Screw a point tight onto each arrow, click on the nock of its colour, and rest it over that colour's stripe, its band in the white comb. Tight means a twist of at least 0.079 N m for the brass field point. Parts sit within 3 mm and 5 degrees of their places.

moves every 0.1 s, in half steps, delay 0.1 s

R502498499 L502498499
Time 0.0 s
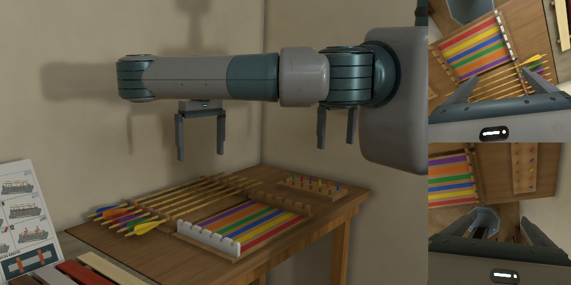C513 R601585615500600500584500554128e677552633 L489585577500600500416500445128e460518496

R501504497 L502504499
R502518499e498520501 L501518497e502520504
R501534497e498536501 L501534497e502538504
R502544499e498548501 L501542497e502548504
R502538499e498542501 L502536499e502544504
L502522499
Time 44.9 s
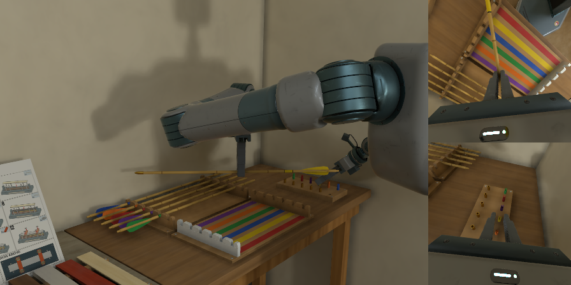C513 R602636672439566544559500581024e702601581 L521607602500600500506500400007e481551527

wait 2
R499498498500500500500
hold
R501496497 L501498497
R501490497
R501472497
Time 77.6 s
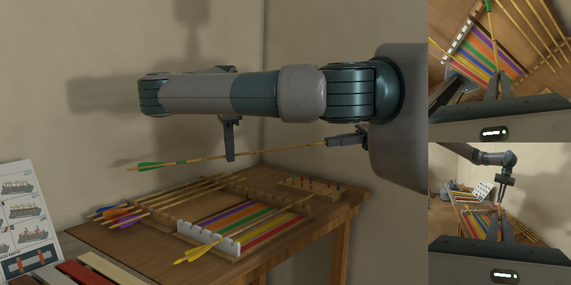C513 R591580607402510484483496599008e690620554 L513592594508599509483492598007e468529512

R502498499353516474500 L502496504541498506500
R502498499351516474500 L502496504541498506500e479512439
R502498499351514474500 L502496504541498506500
R502498499352514475500e503498505 L502494504541498506500
R504498498353514474500 L502494504541498506500
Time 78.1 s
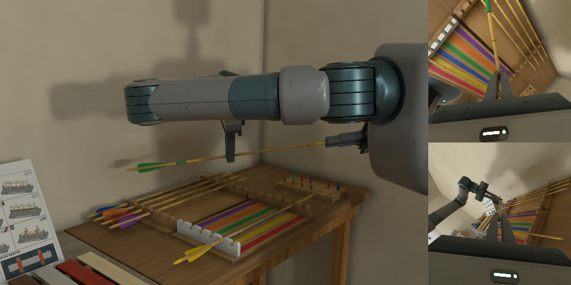C513 R591580607402510484498579561008e692620555 L512592595503594535481466592007e463532499

R503498496353516474500e501498502 L502494504541498506500
R503498496353516474500 L501494502541498506500
R501500497352516475500 L501494502541498506500
R502500499352514475500e507496505 L501494502538498505500
R502498499352514475500 L503494501534500505500
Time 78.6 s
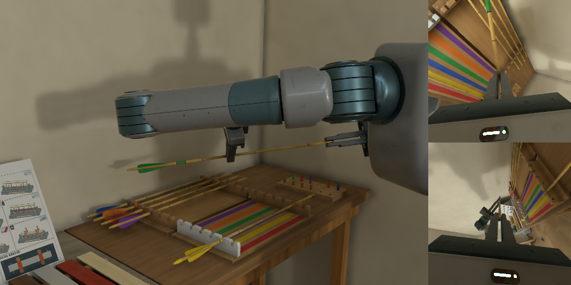C513 R591580607402511484517587453008e693619556 L512591596497578563481438576007e461537488

R503498501353514474500e505496506 L503494501529500504500
R502498499353516474500 L503494501521500503500
R504498498359516476500 L503496501517500503500
R504498498395512483500 L502496499510502502500
R504498498439506490500
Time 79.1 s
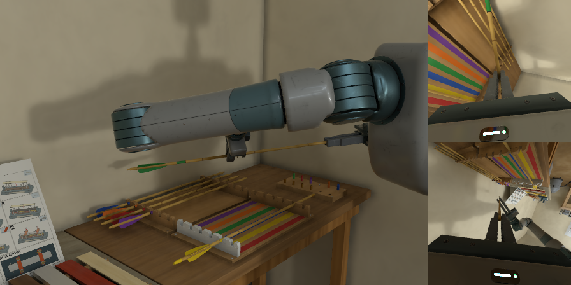C513 R591580607402511484516500401008e695618556 L512591597493564576482424562007e461543482

R502498499
hold
hold
L504498498
hold
hold
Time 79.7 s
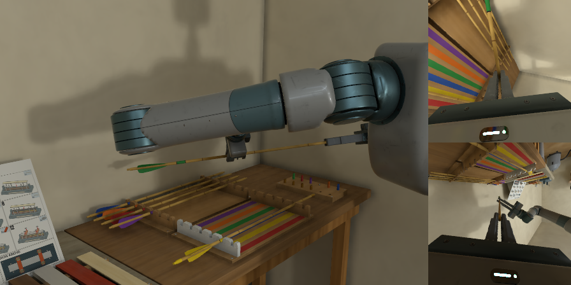C513 R591580607402510484513473404008e696618557 L512591597493563578482423561007e461544481

R504498498 L505498497
hold
R504498498
R504498498
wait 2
R502498499500500500511
hold
L502498499
hold
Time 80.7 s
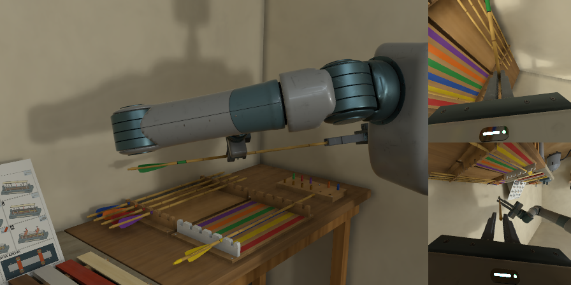C513 R591580607402510484513474404019e697618557 L512591597494563578483423561007e461544481

R504498498521498505500e490504498
R504498498564494513500 L502498499497500499500
R502498499605488519500 L502498499493500499500
R501498497634486523500e484504499 L503498496486500498500
R502498499644486525500 L503500496479502497500
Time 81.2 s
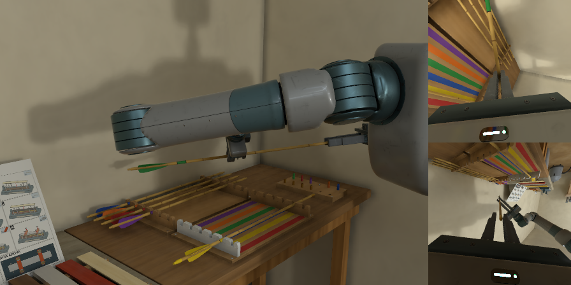C513 R591580607402510484516501401019e696618556 L512591597494564577483424562007e460544481

R502498499647484526500 L503500496471502495500
R504498498647484527500e486502498 L502502495465502493500
R502498499647484527500 L504500494461504493500
R502498499647484527500 L504500494459504494500
R501500497647486526500e488502499 L504500494459504494500
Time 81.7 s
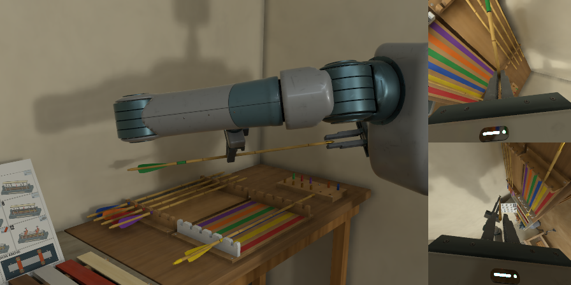C513 R591580607402510484517586453019e693619556 L512592596497578563481438576007e461538488

R503498496648486525500 L505500493459504494500
R503498496648486525500e487504500 L505500493459504494500
R504498498648484525500 L505498491459504494500
R502498499647484526500 L503498492459504494500
R502498499647484527500e489500501 L503498492459504494500
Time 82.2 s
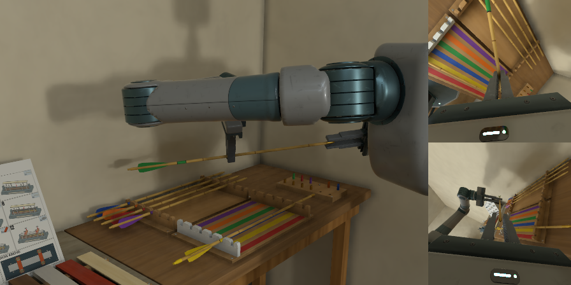C513 R591580607402510484502590543019e691620555 L513592595502591540482461590007e463532500

R502498499647484527500 L504498494461504493500
R502498499647484527500 L505498491459504494500
R501500497648486525500e488502499 L503498492459504494500e530482570
R501500497648486525500 L503498492459504494500
R503498496647486526500 L503498492461502493500
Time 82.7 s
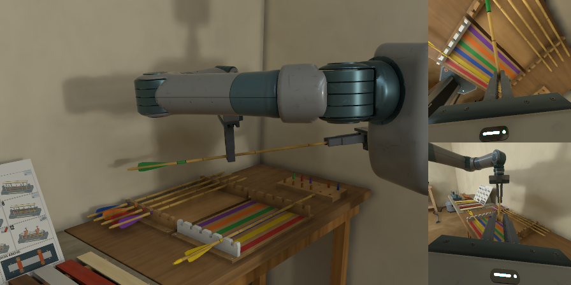C513 R591580607402510483484507598019e690620555 L513592594508599512483489598007e468528512

R504498498647484527500e491502500 L503496492462502495500
R502498499647484527500 L503496492464502495500
R501498497647484527500 L504496494469504495500
R501498497647486526500e491500500 L504496494473504495500
R501498497647486526500 L503496496480502496500
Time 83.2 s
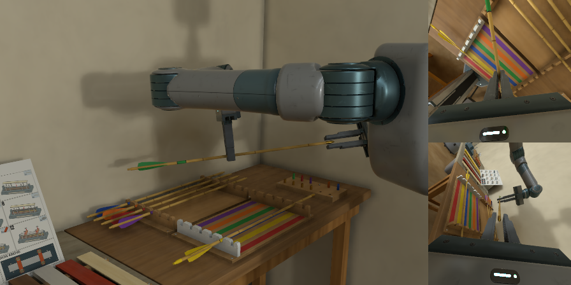C513 R591580607402510483483411543019e689620554 L513592593513598482486520597007e475526525

R501498497634486523500
R502498499593490516500 L501498497494500501500
R502498499549494509480
hold
L501498497500500500500
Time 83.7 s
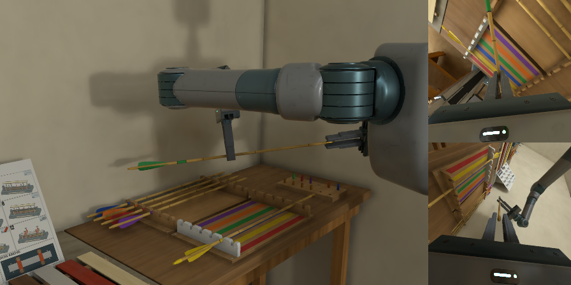C513 R591580607402511484496407465008e688620554 L513592593514595473487529595008e478526530

hold
R501498497486502498500e491502500
R501498497445506492500 L501498497504500500500
R501498497402510482500 L502498499507500501500
R501498497370514477500e499498503 L502498499514500502500
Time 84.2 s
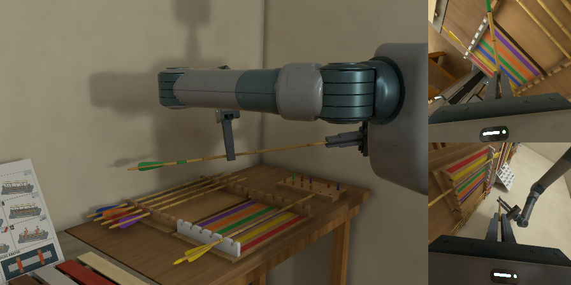C513 R591580607402510484495404471008e688621554 L513592592514595473487529595007e478526529

R501496497358516474500 L503498501519498502500
R501498497353516474500 L501500502527498505500
R501498497353516474500e502498504 L499500503533498504500
R501498497353516474500 L500500504538498505500
R501498497353516474500 L499498503540496505500
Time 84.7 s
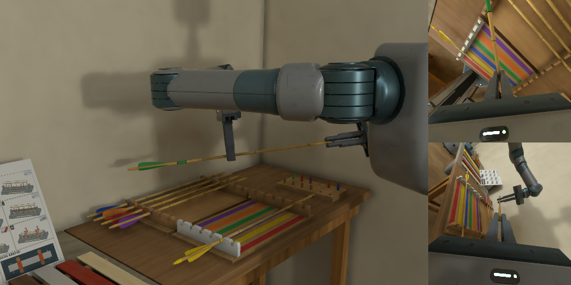C513 R591580607402510484482418554008e689620554 L513592593512598485485517597007e474527523

R502498499353516474500e503498505 L500498504541496506500
R502498499353516474500 L500496504541496506500
R502498499352516475500e500498504 L500496504541496506500
R502498499352514475500 L502496504541498506500
R504498498352514475500e502498504 L502496504541498506500e476512438
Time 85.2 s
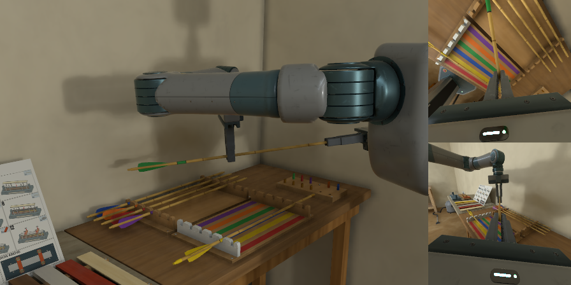C513 R591580607402510484486519597008e690620555 L513592594506599516482485597007e467528510

R504498498353514474500 L502496504541498506500
R504498498353516473500e502498504 L502496504541498506500
R502498499353514473500 L501496502541498506500
R502498499353516474500 L499494503541498506500
R502498499353516474500 L499494503541498506500
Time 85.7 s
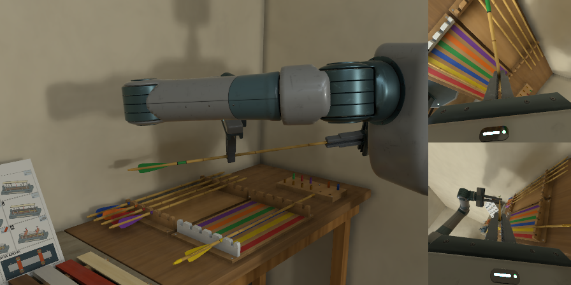C513 R591580607402510484503591542008e691620555 L513592595502591541481460590007e462532497

R504498498353516474500e506498504 L500494504541498506500
R504500498352514475500 L502494504541498506500
R504498498352514475500 L501494502538498505500
R502498499352514475500e506496504 L501494502534498505500
R502498499353516474500 L503494501529500504500
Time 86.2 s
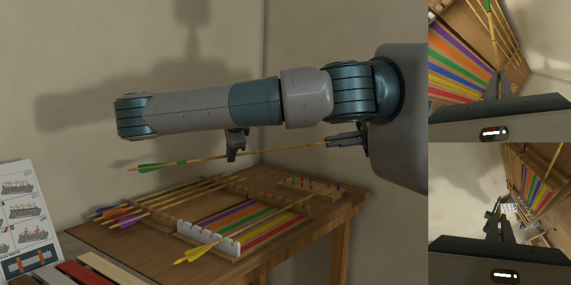C513 R591580607402510484519573434008e693619556 L512591597496574567481433572007e460538486

R504498498353516474500e506498504 L503494501521500503500
R504500498361516475500 L502496499515500504500
R503498496397510482500
R502498499442506491500
hold
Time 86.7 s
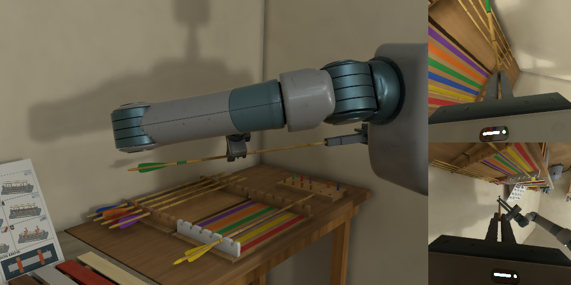C513 R591580607402511484515490402009e695618556 L512591597494564577482424562008e460543481

R502498499 L502498499
hold
hold
R504498498500500500515
hold
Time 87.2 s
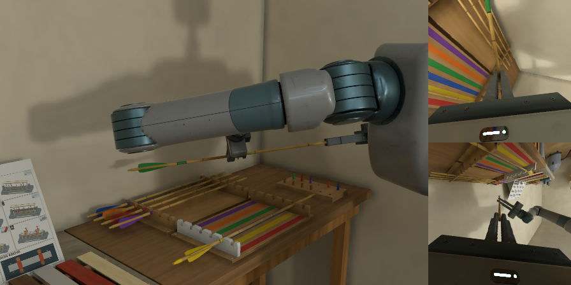C513 R591580607402510484513474404009e696618557 L512591597494563577482423561007e460543481

hold
R501498497
R508498498
R521496501
R541494506
R561492510e533492499
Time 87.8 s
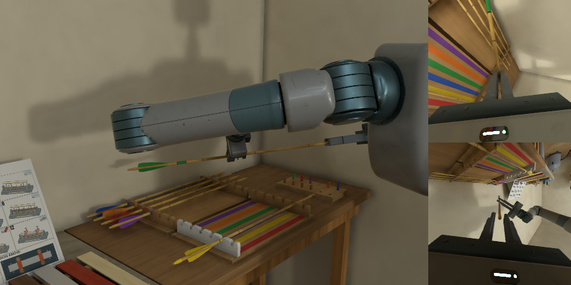C513 R593580607402510484513473404024e696618556 L512591597494563577483423561007e460543481

R561498519512500501500 L505498497497496499500
R539508530528502502500 L511502495491492495500
R511524553555504502500 L525510492479482490500
R487542578583504501500 L540518487465470484500e518494594
R472556601610500497500 L556526481450458476500e532490632
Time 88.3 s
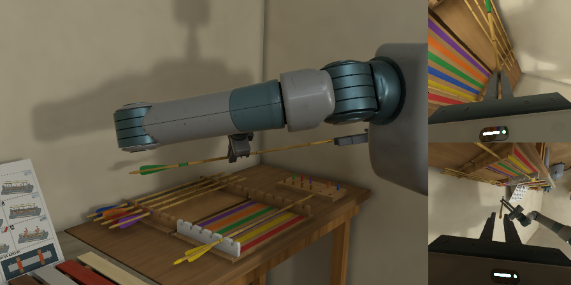C513 R600581613402512487512491401024e701617557 L514592596491568573476428565007e461543484

R467568617628494492500 L571532476436448469500e546486656
R463572623637488483500 L580534472429442466500e559492660
R462576626640482475500 L587534468424438464500e567496652
R462578626641478466500 L584530467429434464500e567502630
R465580627640472458500 L576524469437430467500e563512605
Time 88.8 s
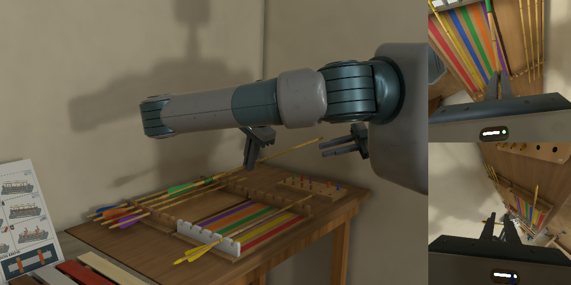C513 R593596637404528498521570432024e694613567 L528599591489595531437469572007e470542513

R466580629638470449500 L559518475453424472500e549520572
R467578632635466444500 L542512481469416478500e535524543
R468578634633464439500 L525506488484408486500e519522520
R468576634630462433500 L512502492494400492500e511518508
R469574631626458431500 L504500496498398496500
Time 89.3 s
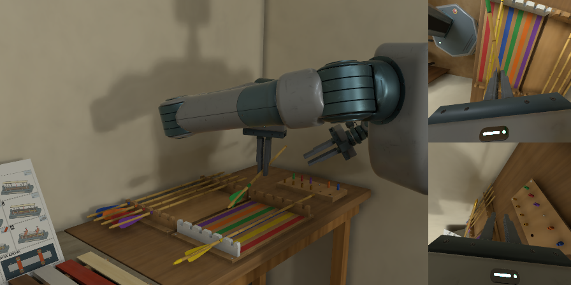C513 R587611662416552515554584512024e688602584 L538602588499600501406499535007e480545527

R472568628619456430500 L503500496499396498500
R475558613602458436500 L502498499500396500500
R479546593581464447500 L502498499500396500500
R486530563556474461500 L496498504500396500500
R494516537533484477500 L487502509500396500500
